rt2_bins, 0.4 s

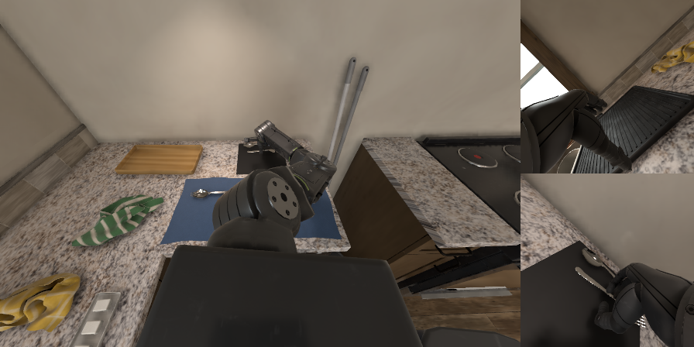R 105 -785 954, 1 0 -100, 12 -99 1, 9, tips 14 24 90, 15 54 92, 5 37 62, -8 34 55, -18 33 50. L 418 229 1023, 53 -1 -85, -85 0 -53, 81, tips 13 10 103, 18 -89 104, 3 -90 105, -11 -90 102, -24 -88 86. Base. Head -86 46. Camera 56 -82 1513, 5 -69 -72, -100 -7 0

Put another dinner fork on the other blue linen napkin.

0 112 107 122 130 129 129 227 128 128 128 128 128 128 128 128 128 128 128 128 128 128 128 128 128 128 128 128 128 0 128 128 128 128 128 128 128 128 128 128 128 128 128 128 128 128 128 128 128 128
